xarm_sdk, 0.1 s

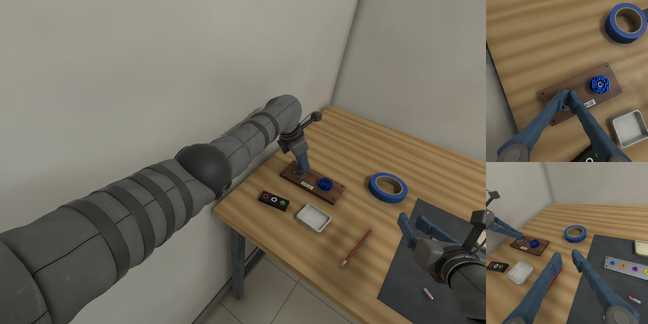R 563 -230 142, 87 13 -47, 14 -99 -1, 22. L 767 38 52, 26 -34 -90, -79 -61 0, 0. Camera 119 35 639, 69 23 -68, 33 -94 1
right.set_servo_cartesian([563.1, -229.8, 141.7, -179.4, -61.8, 7.5])
right.set_gripper_position(151)
left.set_servo_cartesian([766.6, 37.7, 52.0, -179.9, -25.4, -52.5])
left.set_gripper_position(3)

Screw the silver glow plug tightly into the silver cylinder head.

left.set_servo_cartesian([766.5, 37.7, 52.0, -180.0, -25.4, -52.5])
left.set_gripper_position(106)
